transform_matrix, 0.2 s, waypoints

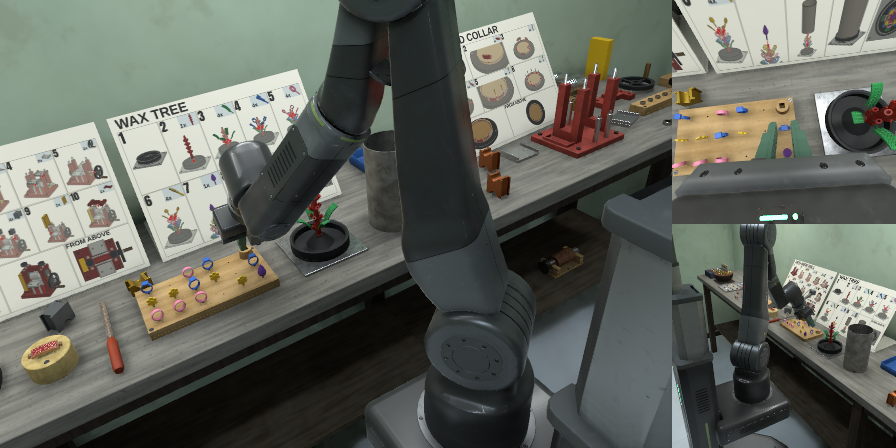R 474 168 81, 55 -1 -84, -1 -100 1, 19. Base. Camera -280 338 584, 76 -35 -54, -47 -88 -10
matrix: 0.837 -0.013 0.547 0.474 -0.006 -1.000 -0.015 0.168 0.547 0.009 -0.837 0.081; gripper: 0.019
base: 0.000 0.000 0.000

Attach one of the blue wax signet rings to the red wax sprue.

matrix: 0.828 0.017 0.560 0.475 0.016 -1.000 0.008 0.168 0.560 0.002 -0.828 0.069
